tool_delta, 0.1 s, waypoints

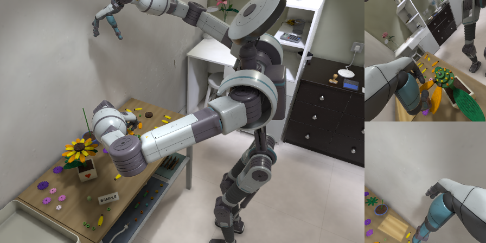R -394 639 1474, 0 100 0, -95 0 31, 119, tips 21 -14 152, 30 130 154, 6 130 155. L -294 1080 1196, -6 99 8, -67 2 -75, 11, tips 24 -35 133, 26 -79 136, 9 -54 88. Base. Camera 1271, 0 64 77, 100 0 0

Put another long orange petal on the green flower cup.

R500500500500500500500t500500500i500500500 L500500500500501500503t500502500i500499500m500500500 B500500500
